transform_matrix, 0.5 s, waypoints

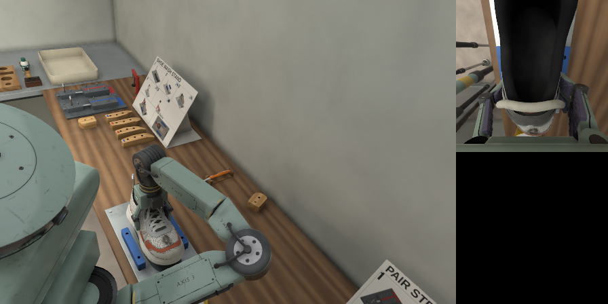R 267 355 115, 0 0 -100, 79 61 0, 84. Base. Camera 446 -283 916, 3 79 -61, 99 6 13
matrix: -0.615 0.789 0.004 0.267 0.789 0.615 0.000 0.355 -0.003 0.004 -1.000 0.115; gripper: 0.084
base: 0.000 0.000 0.000

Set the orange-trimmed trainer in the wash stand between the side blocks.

matrix: -0.615 0.789 0.005 0.267 0.789 0.615 -0.001 0.356 -0.004 0.004 -1.000 0.103; gripper: 0.068
